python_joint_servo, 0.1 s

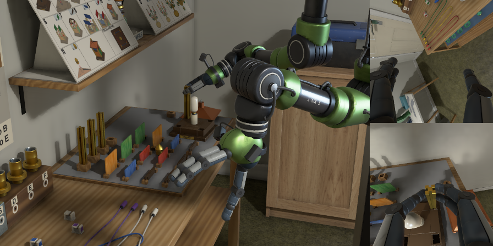R joints 66 -3 84 64 -80 17, 416 -564 154, 72 -39 -57, -46 -89 2, 13, tips 0 -16 145, 12 14 146, -12 14 146. L joints 29 -7 121 1 -109 -5, 461 419 272, 65 29 -71, -65 -29 -71, 126, tips 0 75 145, 12 -74 147, -12 -74 147. Torso joints 749. Base. Camera 558 1346 790, -6 -93 -37, -100 7 0
right.servo_j([1.155, -0.059, 1.466, 1.126, -1.398, 0.300])
right.gripper.move(0.013)
right.move_thumb(0.000, -0.016, 0.145)
right.move_index(0.012, 0.014, 0.146)
right.move_middle(-0.012, 0.014, 0.146)
left.servo_j([0.503, -0.119, 2.113, 0.010, -1.908, -0.081])
left.gripper.move(0.126)
left.move_thumb(0.000, 0.075, 0.145)
left.move_index(0.012, -0.074, 0.147)
left.move_middle(-0.012, -0.074, 0.147)
torso.move(0.749)
base.move(0.000, 0.000, 0.000)

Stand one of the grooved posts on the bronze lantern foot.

right.servo_j([1.154, -0.057, 1.460, 1.126, -1.396, 0.297])
right.gripper.move(0.016)
right.move_thumb(0.000, -0.019, 0.145)
right.move_index(0.012, 0.016, 0.147)
right.move_middle(-0.012, 0.016, 0.146)
left.servo_j([0.502, -0.118, 2.112, 0.009, -1.908, -0.080])
